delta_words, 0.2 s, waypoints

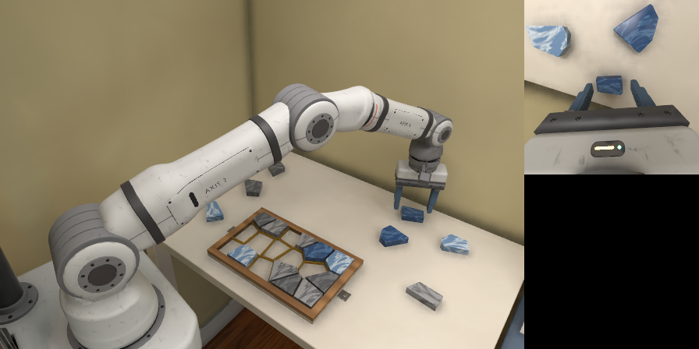R 366 682 825, 0 100 0, -98 0 22, 69. Camera 729, -1 57 82, 100 3 0

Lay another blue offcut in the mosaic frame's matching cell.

R right 6 down 2 away 4 tipaway 0
